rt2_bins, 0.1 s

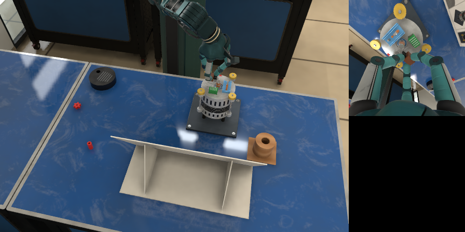R 82 500 213, 0 0 -100, 91 -42 0, 17, tips 0 -15 151, 16 9 151, -14 8 150. Base. Camera 614 1116 981, -33 -53 -78, -84 54 -1

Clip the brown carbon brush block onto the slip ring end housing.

0 128 128 126 128 128 128 251 128 128 128 128 128 128 128 128 128 128 128 128
